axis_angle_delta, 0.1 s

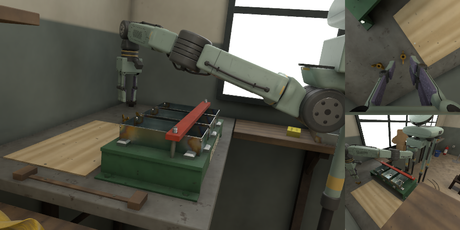R 849 -197 105, -1 0 -100, 60 80 0, 36. Base. Camera 405 762 289, 25 -94 -23, -96 -28 9

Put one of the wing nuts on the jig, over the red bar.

position: 0.3 -0.1 -2.3; rotation: -0.18 -0.87 0.45 1.2
